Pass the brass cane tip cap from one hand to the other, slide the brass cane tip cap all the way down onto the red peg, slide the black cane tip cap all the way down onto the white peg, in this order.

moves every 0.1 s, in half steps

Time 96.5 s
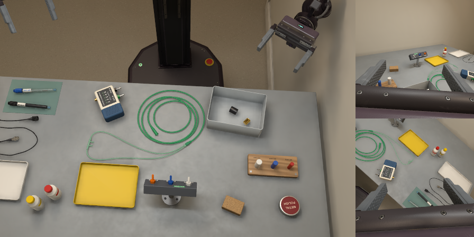C565 R397704417523573436426470439110e368683529 L565722398438507422421501562110e592739523

R501498503500500500460 L501498503500500500460
R505502498500500500460 L495502497501498498460
R512508493501498498460 L487510489504496495460
R528518483504498497500 L477520473509494491500
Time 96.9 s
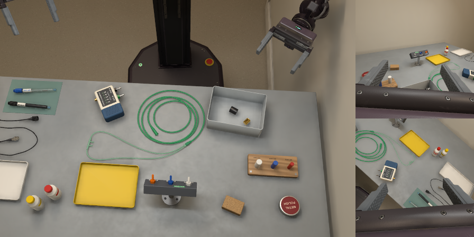C565 R399706415524574437427471439100e367683528 L564724396440511421420501560095e592739522

R543528470505496498460 L465530458513490486460
R556538458508496497460 L453542446517486484460
R566544452509496495460 L444548437519484478460
R571546450509494495461 L441552434522482477467
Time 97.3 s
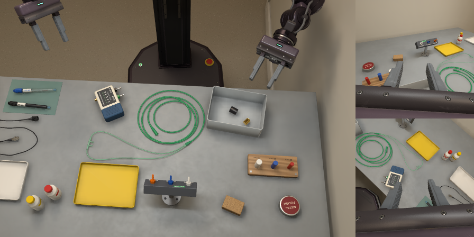C565 R413715405528577443428477434043e361681512 L552733383451529418415505552037e598738512

R571546450509494495500 L443552434522482477500e525494399
R571544450509494495500 L443552434522482477500e508504384
R572544453509494495500 L444552437523482476500e483516374
R572546453509494495500 L447550441523482476500e460522376
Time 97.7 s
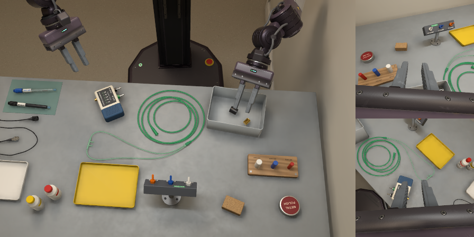C565 R429725393534580450431485429025e358685485 L540746368470551419410512541026e600739487

R571546450509494495500 L450546447524484478500e444520382
R571546450509494495500 L461542461526492479500e442514396
R572546453509494495500 L478536481525498481500e447504412
R574544454507494495500 L497528501528504483500e461492425
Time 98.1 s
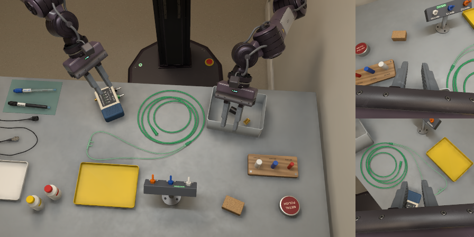C565 R445736382539582458434493425025e364694462 L533755360483569430410519540026e588742465

R573542451507494495500 L515520519529510485500e485470435
R573544451509494495500 L524516527531512486500e515444443
R573544451509494495500 L528516529533512487500e546410447
R571544450509494495500 L530516530533514487500e559382453
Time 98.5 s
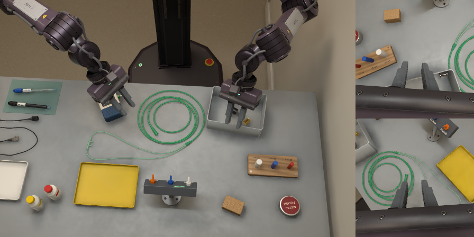C565 R459746371543583465437500422025e375701444 L537759364486583447416518551026e591729452

R571544450509496495500 L533518534533514487500e550380462
R571544450507496495500 L533518536533512487500e530390466
R568544451507494495500 L533516534532512489500e511402468
R563538453507494495500 L531514533532512489500e498410468
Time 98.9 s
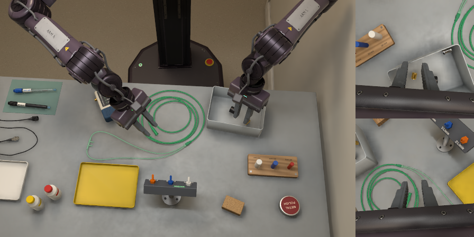C565 R477758359548584475441510420025e391705431 L545763372491596473424511564026e600705445

R556532458506496496500 L531514533533514487500e487416467
R542524469504498497500 L527512531530512488500e478430467
R527516482504498497500 L524508527528510489500
R513506491e522500491 L517506524520508492500e476460477
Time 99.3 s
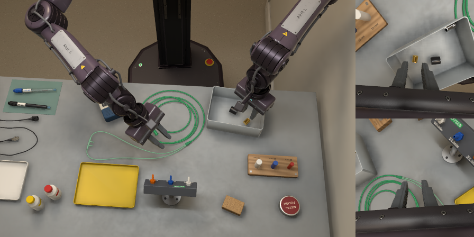C565 R486763352550584479443514419025e403706424 L551766378498600496430502571026e597690439

Re509494495 L512504517512506495500e482470482
L506500510508504497500e488486488
hold
R499502502
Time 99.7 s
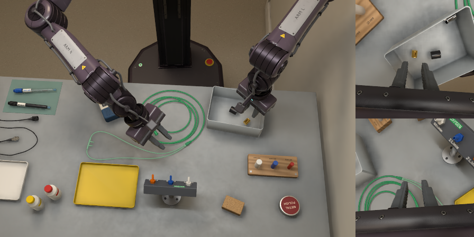C565 R486763352550584479443514419025e404705424 L552767379500600500432499573026e595685438

R499500502
hold
hold
hold
R497496505 L497496505
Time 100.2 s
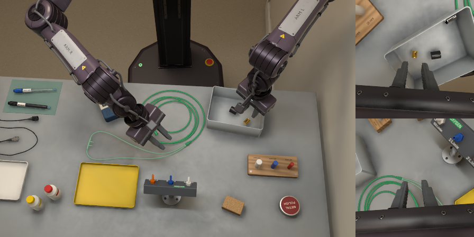C565 R486763352550584479443514419025e403705424 L552767379500600500432499573026e595685438

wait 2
R499498502
hold
L499500502
L499506502
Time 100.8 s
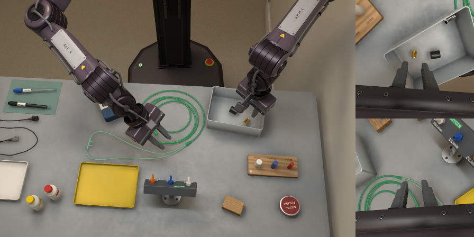C565 R486763352550584479443514419025e403705424 L552767380500600500432499573026e595685438

L498514504e494494495
L498528504e492490494
L500538500498500499500e491498491
L500546500e486504489
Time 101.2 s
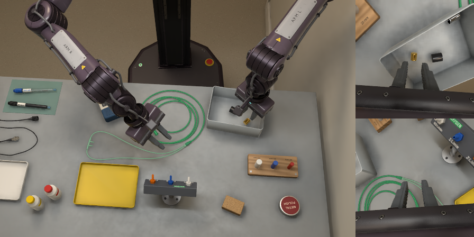C565 R486763352550584479443514419025e403705424 L552773380500600500432500573026e594684437

L499550502e484500488
L499546502e485504486
L498532499e487510489
L501528503e493508492
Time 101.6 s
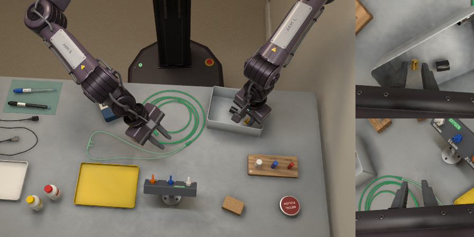C565 R486762352551584479443514419025e403705424 L552782379500600500432500573026e592685435

L500522504e495512493
L499508502
L499506502
L499502502
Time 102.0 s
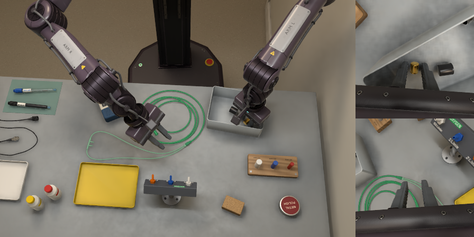C565 R486763352550584479443514419025e403705424 L552786379500600500432500573026e591686435

hold
L499498502500500500474
hold
hold
hold
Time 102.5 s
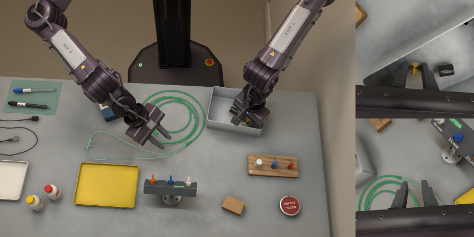C565 R486763352550584479443514419025e403705424 L552787379500600500432500573019e591687435

hold
hold
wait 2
L501494503
L501484503
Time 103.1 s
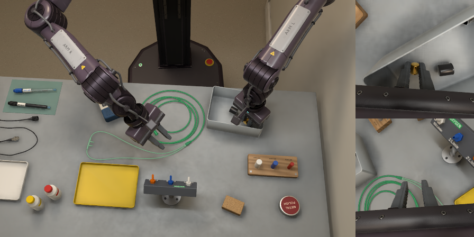C565 R486763352550584479443514419025e403705424 L552786379500600500432500573015e591686435

L499466502
L499448502
L496432503500498500500e496462500
L496422500500496500500e493448501
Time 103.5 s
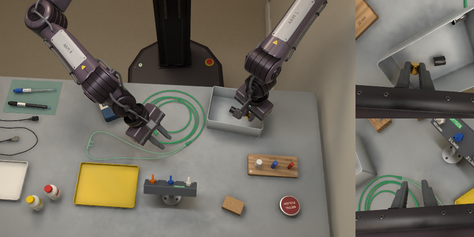C565 R486763352550584479443514419025e403705424 L552774379500600500431500572015e593681436

L490430497500490500500e487452498
L487446496501484498500e479462492
L481470489501476498500e472478484
L475488483500468500500e467492477
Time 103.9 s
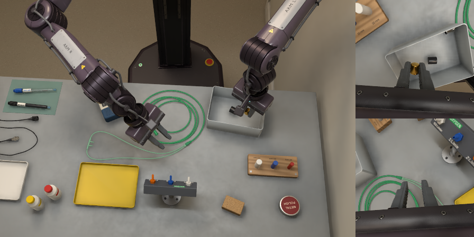C565 R486763352551584479443514419025e403706424 L549764377500600500421500561015e590672436

L473498482500466500500e465496476
L470500483500466500500e465502476
L470500483500464500500e465508476
L470502483498464499500e465512476
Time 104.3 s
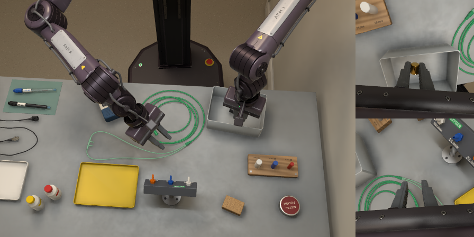C565 R486763352551584479443514419025e403706424 L542764372500600500407500537015e583672431

L471502482498464499500e466510479
L471502482499464502500e463504480
L470502483499466502500e460500481
L472502484500466500500e459506480
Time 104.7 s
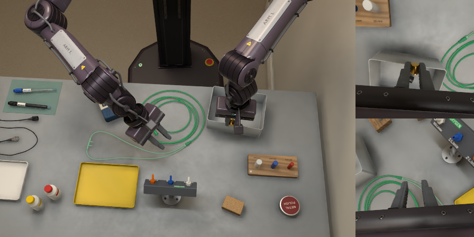C565 R486763352550584479443514419025e403706424 L536765368500600500400500510015e576672427

L473502482498464499500e460512481
L472502484498464499500
L472502484500464500500
L472502484500464500500e455512483
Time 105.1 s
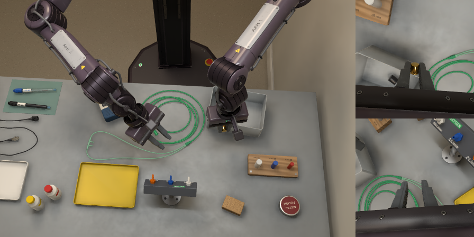C565 R486763352551584479443514419025e403706424 L530766363500600500402500481015e569675424

L471502482500464500500e452504485
L471502482500466500500e451506487
L472502484498466499500
L472502484498464499500
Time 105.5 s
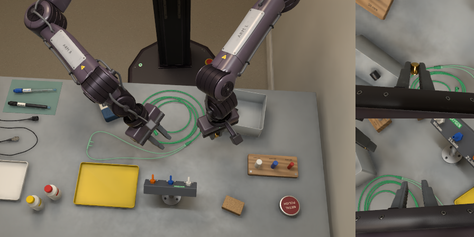C565 R485763352551584479443514419025e403706424 L523767359501600500411501455015e560676421

L473502482500464500500
L473504482500464500500e446514492
L475510488500468500500e445516493
L479518488498474499500e452526494
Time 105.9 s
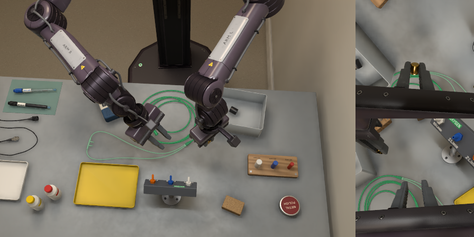C565 R485763352551584479443514419025e403705424 L517769355501600501425501434015e550679420

L486536491497480501500e457538497
Re505498498 L491552496499486502500e463544498
L497560501
R500500504 L500560504500498500500
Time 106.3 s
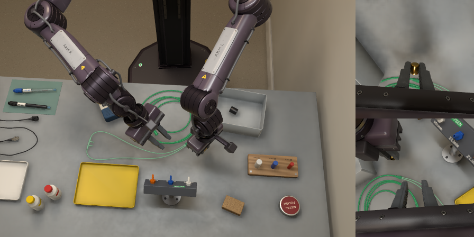C565 R485763352551584479443514419025e403706424 L515781353500600500431500427015e543687419

L501544503
L501532507
L504518506
L502508505
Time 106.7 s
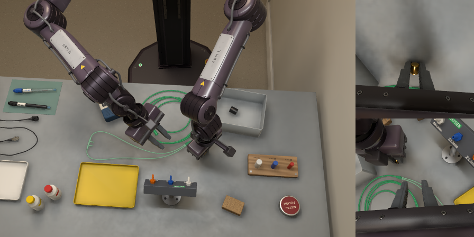C565 R485763352551584479443514419025e403705424 L515787353500600500431500427015e541692419

L502502505
hold
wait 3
L503498508
L506498510
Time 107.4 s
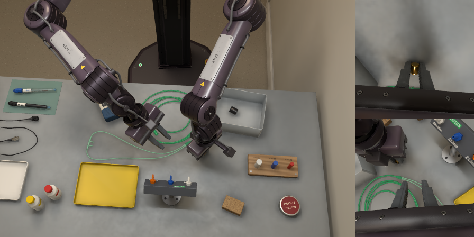C565 R485763352551584479443514419025e403705424 L515788353500600500431500427015e541693419

hold
hold
hold
L502498505500500500513
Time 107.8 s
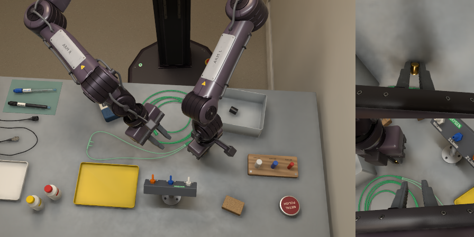C565 R485763352551584479443514419025e403705424 L515788353500600500431500427015e542692419

hold
hold
hold
hold
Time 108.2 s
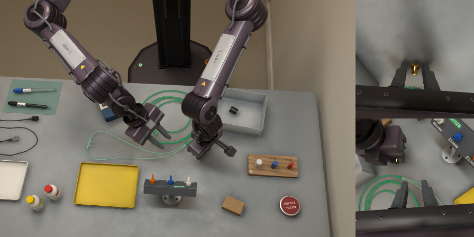C565 R485763352551584479443514419025e403705424 L515788353500600500431500427028e542692419

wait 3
L502494505
L504486506
L504470506
L504456506
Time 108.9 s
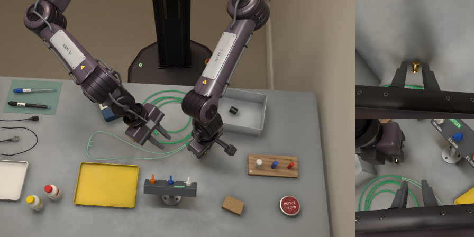C565 R485763352551584479443514419025e403705424 L516785353500600500431500427028e543690419

L507440508499502502500
L514434511498504504500
L530434517497508507500
L543438521497514512500
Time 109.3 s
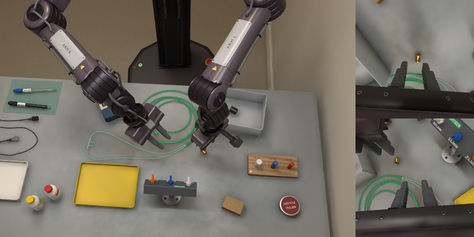C565 R485763352551584479443514419025e403705424 L519771355497600498429497430028e555681420

L557446525494518517500
L564454529491520518500
L560460527491520518500
L549466522494516517500
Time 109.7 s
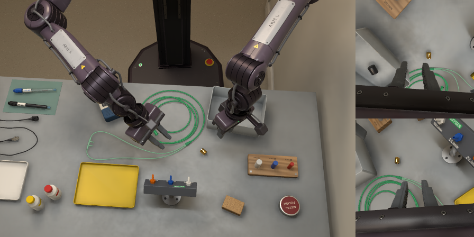C565 R486763352551584479443514419025e403705424 L532760360484598493421483442028e579675428

L536476517497512512500
L521484512497508505500
L510492507499504502500
R501500503
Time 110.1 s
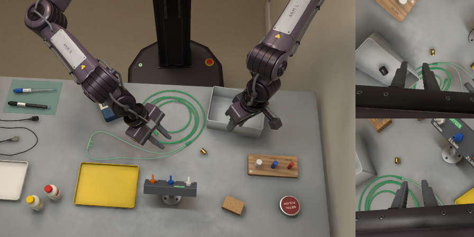C565 R486763352550584479443514419025e403705424 L537757362477597493418477447028e587674433

R509502504499502502500
R518508509499502506500
R532516511501504512500
R547522514502508514500
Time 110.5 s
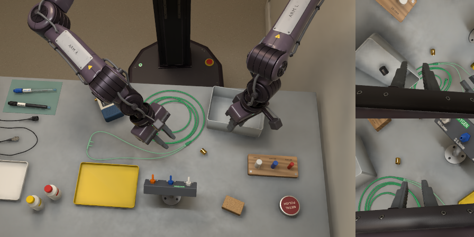C565 R490765353546586478441511420025e407705422 L537757362478597493418477447028e587674433

R561528516502510519500 L499498502
R566532519501510521500
R563528517502510519500
R552524516501510516500
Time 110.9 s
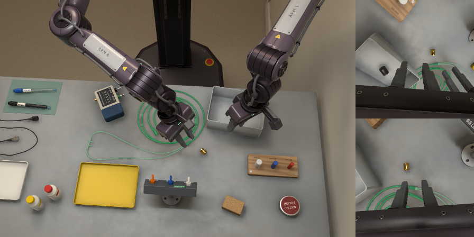C565 R504772356532592477434504425025e424705418 L538757362478597493418477447028e587674433

R536518513501506512500
R520510510501504507500
R506502505
hold
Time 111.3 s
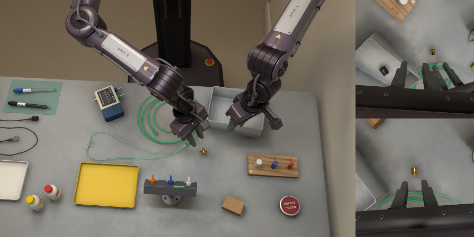C565 R510775358525594477431500427025e432704418 L538757362478597493418477447028e587674433

R498498504
hold
hold
hold
L497498501
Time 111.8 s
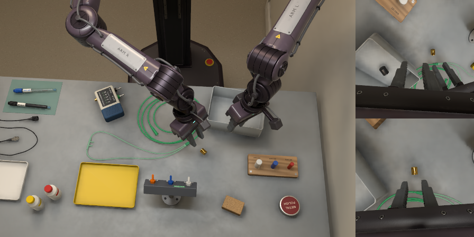C565 R510775358525594477431500427025e432704418 L538757362478597493418477447028e587674433

R499500502 L496498500
hold
hold
hold
R499504502
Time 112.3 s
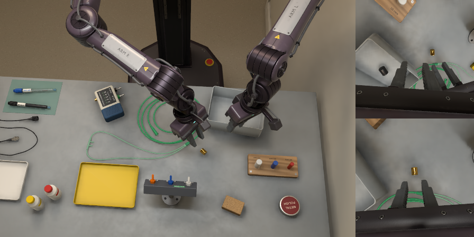C565 R510775358525594477431500427025e433705418 L537757362478597493418477447028e586674433

R501512498
R504522497
R506528496500498500500
R505532494
